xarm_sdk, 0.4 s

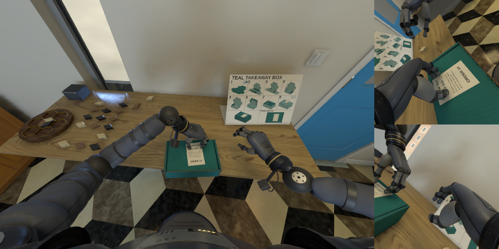R 433 -224 161, 63 31 -71, 64 31 70, 35, tips 15 22 124, 24 72 125, 6 72 125, -10 40 66, -21 39 60. L 442 -41 103, 2 -1 -100, -6 100 -1, 41, tips 25 -18 125, 24 -73 126, 6 -74 125, -10 -40 66, -21 -39 60. Base. Head 0 49. Camera 128 0 614, 66 0 -75, 0 -100 0
right.set_servo_cartesian([433.2, -224.0, 161.0, 135.2, 0.0, 115.8])
right.set_gripper_position(309)
right.move_thumb(14.8, 22.0, 124.0)
right.move_index(23.8, 71.8, 125.3)
right.move_middle(6.4, 72.0, 125.1)
right.move_ring(-9.6, 39.9, 66.2)
right.move_little(-21.4, 38.7, 59.7)
left.set_servo_cartesian([442.1, -41.3, 102.5, -179.3, 1.3, -176.4])
left.set_gripper_position(361)
left.move_thumb(25.2, -18.0, 125.0)
left.move_index(24.0, -73.5, 125.8)
left.move_middle(6.0, -74.0, 125.5)
left.move_ring(-9.9, -40.1, 66.3)
left.move_little(-21.2, -38.9, 59.8)
base.move(0.0, 0.0, 0.0)
head.move(0.1, 49.0)

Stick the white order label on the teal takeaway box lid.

right.set_servo_cartesian([433.2, -223.7, 161.3, 135.2, 0.0, 115.8])
right.set_gripper_position(534)
right.move_thumb(14.8, 9.5, 123.9)
right.move_index(23.8, 84.6, 125.1)
right.move_middle(6.4, 84.8, 125.0)
right.move_ring(-9.7, 40.2, 65.6)
right.move_little(-21.2, 38.7, 59.7)
left.set_servo_cartesian([449.9, 28.6, 152.5, -179.3, 2.3, -172.2])
left.set_gripper_position(537)
left.move_thumb(15.7, -8.4, 124.5)
left.move_index(23.9, -84.6, 125.3)
left.move_middle(6.0, -84.9, 125.2)
left.move_ring(-9.8, -40.1, 66.7)
left.move_little(-20.9, -39.6, 59.4)
base.move(0.1, 0.0, 0.0)
